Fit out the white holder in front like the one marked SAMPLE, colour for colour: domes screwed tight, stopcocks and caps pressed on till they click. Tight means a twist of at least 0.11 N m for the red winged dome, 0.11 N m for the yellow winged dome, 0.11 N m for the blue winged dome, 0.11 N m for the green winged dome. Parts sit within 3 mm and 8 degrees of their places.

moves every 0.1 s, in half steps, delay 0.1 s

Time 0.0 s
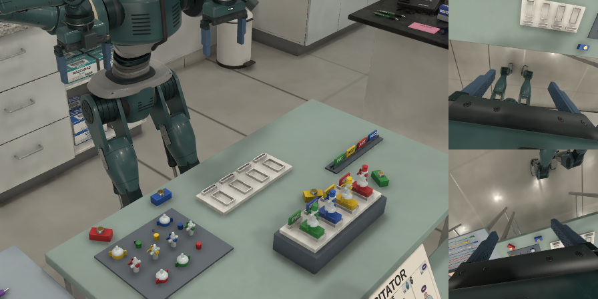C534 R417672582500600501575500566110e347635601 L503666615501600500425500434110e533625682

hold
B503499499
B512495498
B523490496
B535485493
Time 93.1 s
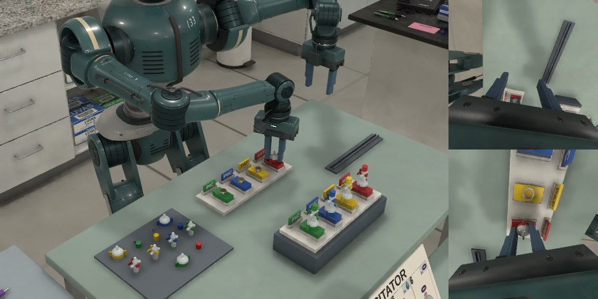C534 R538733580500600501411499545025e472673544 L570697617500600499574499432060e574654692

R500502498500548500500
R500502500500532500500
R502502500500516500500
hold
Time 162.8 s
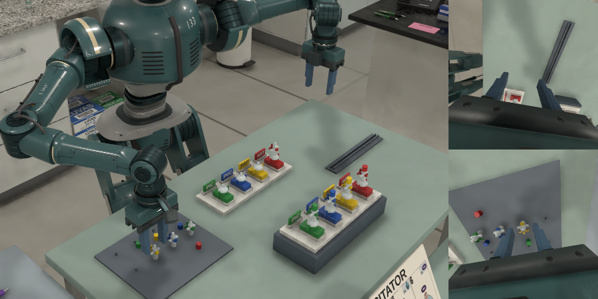C534 R465735491501600501432501427038e395675516 L570697617500600499574499432060e574654692

R502518500
R500508500
hold
hold
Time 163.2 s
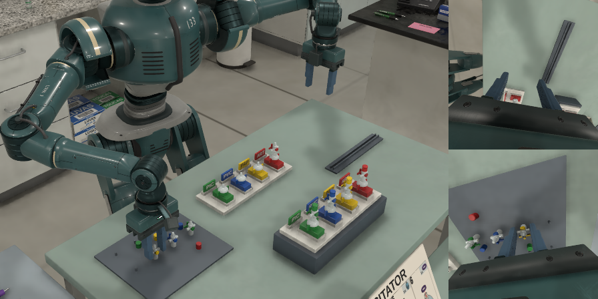C534 R465737491501600501432501427028e395676516 L570697617500600499574499432060e574654692

R500498500500500500496
hold
R500500500
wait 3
R500484500500500500490
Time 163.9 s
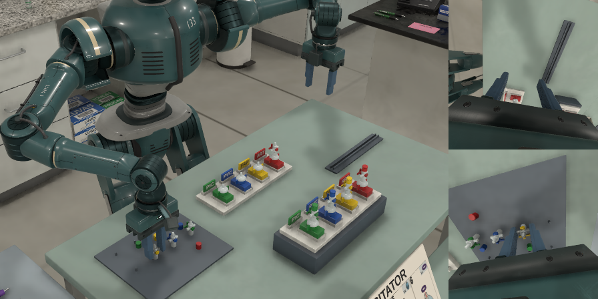C534 R465737491501600501432501427025e395676516 L570697617500600499574499432060e574654692

R505462506500500500490
R518426524498500500490
R535406547
R557424573
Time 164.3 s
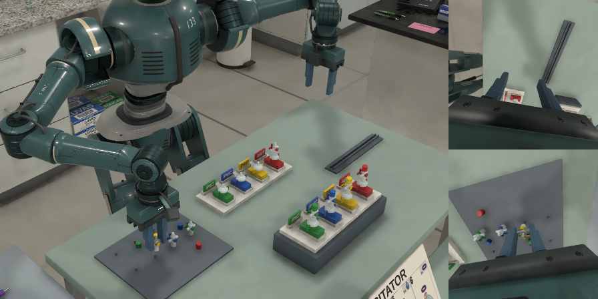C534 R468726494501600500432501427025e397672515 L570697617500600499574499432060e574654692

R573458593
R582484603
R582496605
R582500607
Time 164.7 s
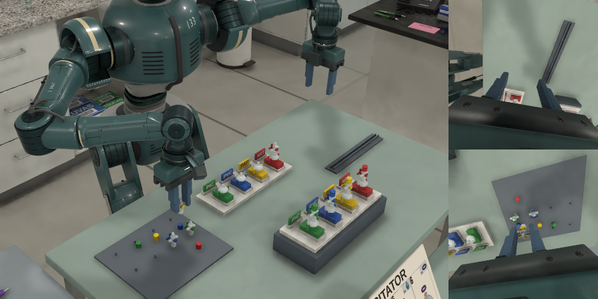C534 R483718513500600500432500427025e412672514 L570697617500600499574499432060e574654692

R582500607
R582500607
R582500607
R582500605
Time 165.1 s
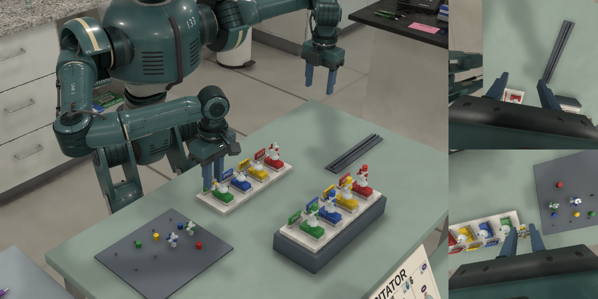C534 R501718536500600500432500427025e433673517 L570697617500600499574499432060e574654692

R584500604
R582500605
R576500599
R558502577
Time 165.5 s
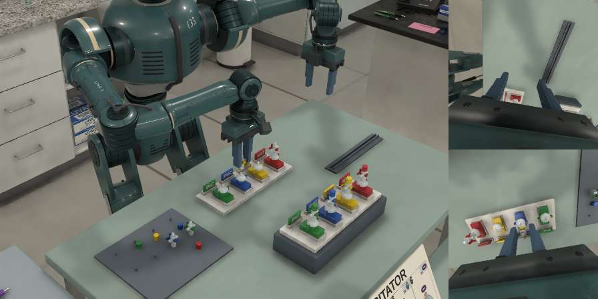C534 R517718555500600500432500427025e450673524 L570697617500600499574499432060e574654692

R541504552
R523508526
R507512509
R500512502
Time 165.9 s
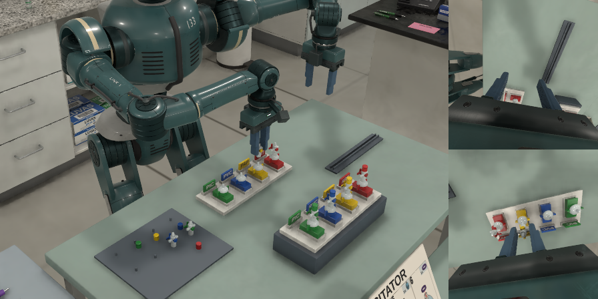C534 R527719567500600500432500427025e461673532 L570697617500600499574499432060e574654692

R500510500500502500500
R500506498
hold
hold
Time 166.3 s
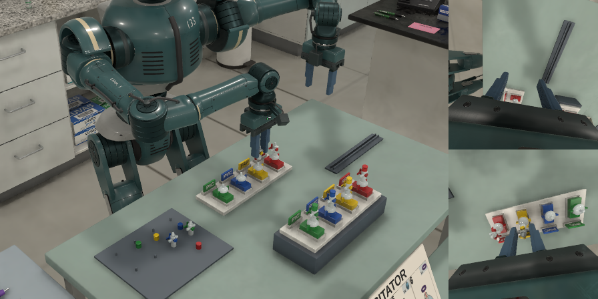C534 R527721567500600500431500428025e461674532 L570697617500600499574499432060e574654692

R500500500
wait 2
R500508502502498500500
R500514502
R500518500
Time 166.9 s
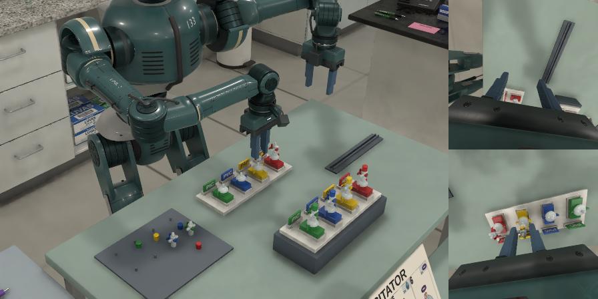C534 R527722567500600501432501427025e461674532 L570697617500600499574499432060e574654692

R500520500
R500520500
R500516500
R500512500
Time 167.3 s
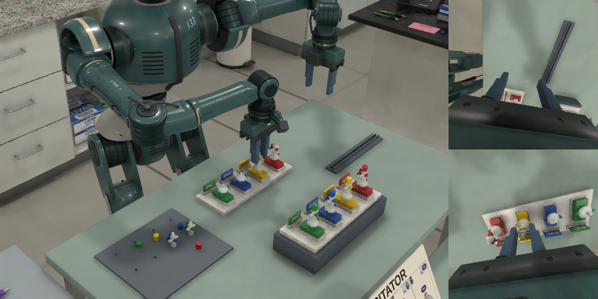C534 R526726567500600501432501427025e461676532 L570697617500600499574499432060e574654692

R500510500
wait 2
R500500500
R500494500
R500492500
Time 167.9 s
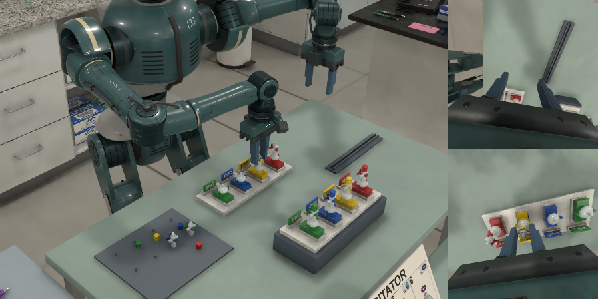C534 R526726567500600501432501427025e461676532 L570697617500600499574499432060e574654692

R500492500
hold
hold
hold
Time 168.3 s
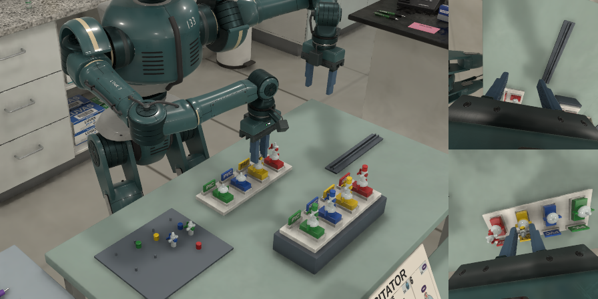C534 R526725567500600501432501427025e461676532 L570697617500600499574499432060e574654692

R500504500
R500508500
R500508500
R502504500500500500514
R500502500500500500511
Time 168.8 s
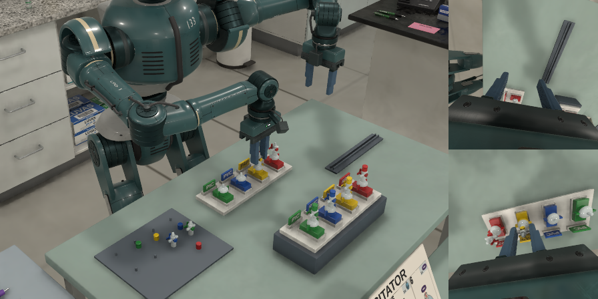C534 R526726567500600501432501427025e461676532 L570697617500600499574499432060e574654692

hold
hold
hold
hold
R500484500
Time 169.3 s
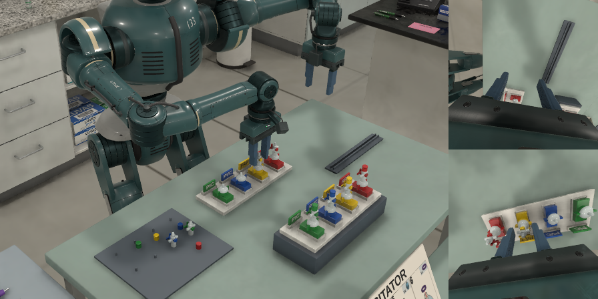C534 R526726567500600501432501427036e461677532 L570697617500600499574499432060e574654692

R500470498
R491460489500500500503
R477460474
R458472444
